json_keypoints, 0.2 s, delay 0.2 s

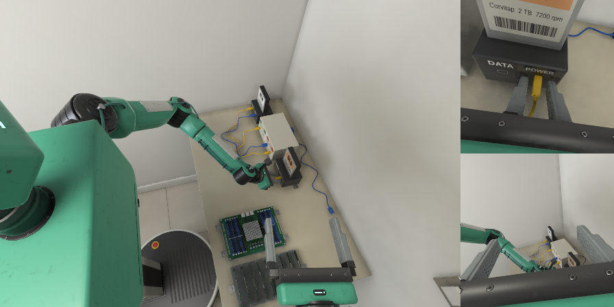R 472 -111 595, 25 96 -7, 97 -25 1, 110. L 650 207 46, 80 -1 -61, -1 -100 0, 27. Base. Camera 317 -176 1019, 14 50 -85, 96 -26 0
{"right": {"points": [441.4, -226.4, 603.4, 409.0, -94.2, 594.5, 534.7, -127.2, 595.1]}, "left": {"points": [554.5, 208.2, 119.0, 649.7, 184.0, 46.2, 650.3, 230.8, 46.5]}, "base": [0.0, 0.0, 0.000]}

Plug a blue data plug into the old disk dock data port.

{"right": {"points": [441.1, -226.3, 603.4, 408.7, -94.1, 594.5, 534.4, -127.0, 595.3]}, "left": {"points": [494.3, 212.4, 167.4, 589.2, 185.2, 95.3, 591.2, 231.9, 95.6]}, "base": [0.1, 0.0, 0.000]}
